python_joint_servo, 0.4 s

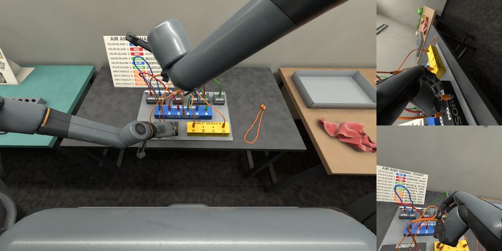R joints 134 39 -120 123 69 -53 150, 536 65 380, 15 31 -94, 91 -42 1, 0, tips 17 35 108, 24 50 109, 6 45 64, -14 42 56. L joints 71 62 -121 109 -34 -23 73, 486 111 86, 51 14 -85, -20 98 4, 24, tips 17 -26 123, 25 -67 125, 6 -68 124, -14 -68 121. Torso joints 774. Base. Head 0 57. Camera 120 0 715, 54 0 -84, 0 -100 0
right.servo_j([2.334, 0.684, -2.100, 2.144, 1.208, -0.920, 2.617])
right.gripper.move(0.000)
right.move_thumb(0.017, 0.035, 0.108)
right.move_index(0.024, 0.050, 0.109)
right.move_middle(0.006, 0.045, 0.064)
right.move_ring(-0.014, 0.042, 0.056)
left.servo_j([1.238, 1.087, -2.114, 1.900, -0.587, -0.393, 1.279])
left.gripper.move(0.024)
left.move_thumb(0.017, -0.026, 0.123)
left.move_index(0.025, -0.067, 0.125)
left.move_middle(0.006, -0.068, 0.124)
left.move_ring(-0.014, -0.068, 0.121)
torso.move(0.774)
base.move(0.000, 0.000, 0.000)
head.move(-0.001, 0.999)

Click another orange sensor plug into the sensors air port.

right.servo_j([2.334, 0.685, -2.101, 2.146, 1.208, -0.920, 2.617])
right.move_thumb(0.018, 0.043, 0.105)
right.move_index(0.024, 0.044, 0.105)
right.move_ring(-0.013, 0.043, 0.056)
left.servo_j([1.187, 1.068, -2.065, 1.827, -0.617, -0.337, 1.305])
left.move_thumb(0.017, -0.027, 0.123)
left.move_ring(-0.015, -0.068, 0.121)
